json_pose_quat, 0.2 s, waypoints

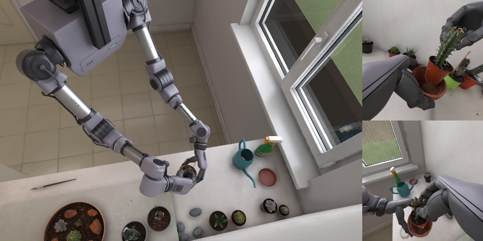R 623 -80 1092, -16 66 -73, 98 20 -3, 13, tips 15 32 124, 22 60 125, 5 59 125, -12 42 58, -28 39 52. L 615 -52 972, -17 -80 -58, -98 21 0, 74, tips 15 -3 125, 25 -93 125, 5 -91 126, -14 -86 122, -36 -86 109. Base. Camera 711 -357 2114, -24 40 -88, 78 63 7
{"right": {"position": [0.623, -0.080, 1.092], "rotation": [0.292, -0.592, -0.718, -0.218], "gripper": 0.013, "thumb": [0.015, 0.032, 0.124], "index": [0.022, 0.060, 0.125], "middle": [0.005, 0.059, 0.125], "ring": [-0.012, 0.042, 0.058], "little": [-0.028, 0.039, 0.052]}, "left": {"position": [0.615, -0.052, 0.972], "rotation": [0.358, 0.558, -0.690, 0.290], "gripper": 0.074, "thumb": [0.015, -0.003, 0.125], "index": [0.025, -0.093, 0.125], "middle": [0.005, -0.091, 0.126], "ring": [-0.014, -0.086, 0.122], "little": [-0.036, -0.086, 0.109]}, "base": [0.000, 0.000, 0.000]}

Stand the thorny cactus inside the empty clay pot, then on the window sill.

{"right": {"position": [0.624, -0.072, 1.053], "rotation": [0.292, -0.593, -0.719, -0.217], "gripper": 0.000, "thumb": [0.016, 0.040, 0.122], "index": [0.022, 0.056, 0.124], "middle": [0.005, 0.057, 0.124], "ring": [-0.011, 0.041, 0.058], "little": [-0.027, 0.040, 0.052]}, "left": {"position": [0.614, -0.052, 0.973], "rotation": [0.359, 0.559, -0.689, 0.291], "gripper": 0.059, "thumb": [0.019, -0.035, 0.122], "index": [0.023, -0.073, 0.125], "middle": [0.005, -0.081, 0.125], "ring": [-0.015, -0.087, 0.122]}}
